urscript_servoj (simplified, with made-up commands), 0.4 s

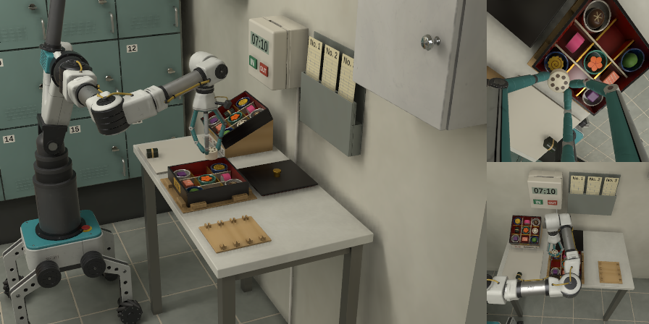R joints 96 90 -69 102 -90 105 0, 444 -502 102, -2 -5 -100, -98 -20 3, 29, tips 0 -44 199, 8 4 200, -8 4 199. Torso joints 186. Base. Camera -275 -2468 1047, 36 83 -43, 92 -40 0
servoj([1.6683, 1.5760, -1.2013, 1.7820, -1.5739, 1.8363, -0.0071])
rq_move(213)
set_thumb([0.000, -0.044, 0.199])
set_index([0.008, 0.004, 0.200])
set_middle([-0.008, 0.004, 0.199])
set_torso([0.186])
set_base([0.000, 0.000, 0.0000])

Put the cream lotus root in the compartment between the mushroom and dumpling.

servoj([1.6379, 1.6487, -1.1826, 1.6364, -1.6070, 1.8637, 0.3428])
rq_move(235)
set_thumb([0.000, -0.035, 0.199])
set_index([0.004, -0.003, 0.197])
set_middle([-0.005, -0.002, 0.197])
set_base([0.000, 0.000, 0.0004])
